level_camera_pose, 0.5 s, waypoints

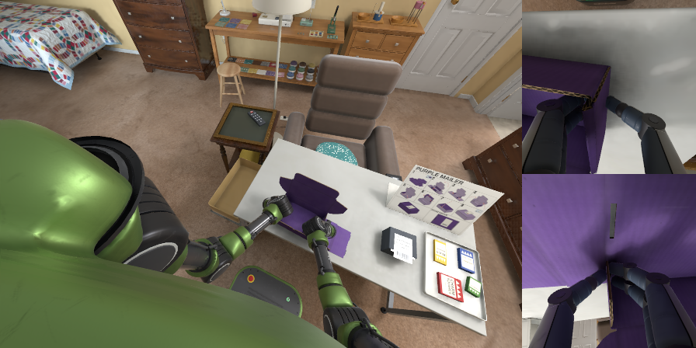R 314 972 308, 14 88 46, -92 -6 40, 2, tips 0 -11 145, 12 7 142, -12 10 146. L 77 962 374, 22 97 12, -85 13 51, 6, tips 0 2 141, 12 -21 145, -12 -21 145. Base. Camera 1713, 0 84 54, 100 0 0
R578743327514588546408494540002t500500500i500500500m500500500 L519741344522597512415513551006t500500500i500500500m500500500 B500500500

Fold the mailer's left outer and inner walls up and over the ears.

R578745326514588545408494540033t500486500i500526507m500508501 L520740344522597512415513551000t500488494i500511495m500513495
